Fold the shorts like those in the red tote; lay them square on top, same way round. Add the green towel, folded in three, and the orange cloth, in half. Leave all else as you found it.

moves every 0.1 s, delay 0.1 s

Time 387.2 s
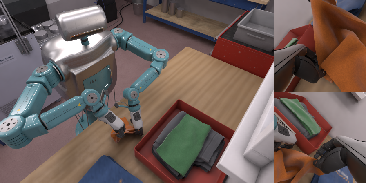C548 R476680349503600498581496441001t519541622i525557625m504556624e391636326 L498715370500600500461500592001t516458621i520443623m504442623e533651449

L499500501504500502500t502480491
hold
Lt502479491i499515494m500506498
hold
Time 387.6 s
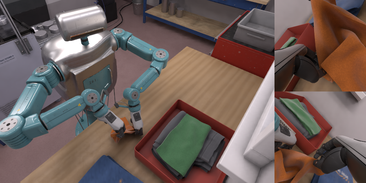C548 R476680349503600498581496441001t519541622i525557625m504556624e391636326 L498714370498600504461495592001t517458622i522443624m504442624e533651449

Lm500507498
Lt502478490i498516494
hold
Li498517493m500507497
Lt502477489m500507497
L502498502i500517493
L504492504498499499500m500507497
L506487506497498498500
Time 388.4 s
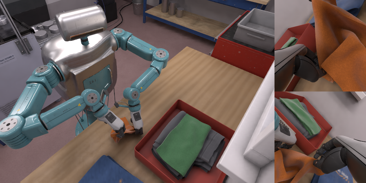C548 R476680349503600498581496441001t519541622i525557625m504556624e391636326 L498714371498600504461495592000t516459622i521443624m504444624e533650449

L507484507497499498500t502476489
L507482506498499499500i497517493m501508497e506488508
L508481507499498500500e506486508
L507480507500497500500t502475488
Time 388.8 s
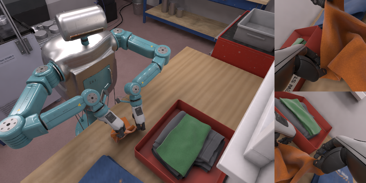C548 R476680349503600498581496441001t519541622i525557625m504556624e391637326 L501707373500600500459500591000t516459623i521443625m504444624e536647452

L508480508500497500500i499518492m500508496
L508479507500497500500
L507478506500497500500
L506478505500496500500
